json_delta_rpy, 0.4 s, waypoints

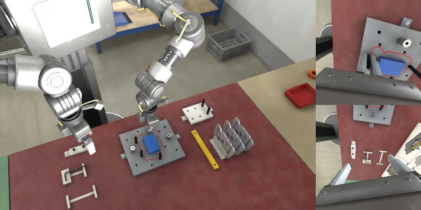R 464 -186 229, 0 0 -100, 100 6 0, 110. L 470 89 38, 0 0 -100, 96 -28 0, 11. Camera 914 -244 911, -47 40 -79, 63 78 2

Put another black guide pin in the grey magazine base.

{"right": {"position": {"x": 0.0, "y": 0.1, "z": 0.0}}, "left": {"position": {"x": 0.2, "y": 0.1, "z": -3.6}, "rotation": {"roll": 0.0, "pitch": -0.1, "yaw": 0.0}, "grip": 0.25}}
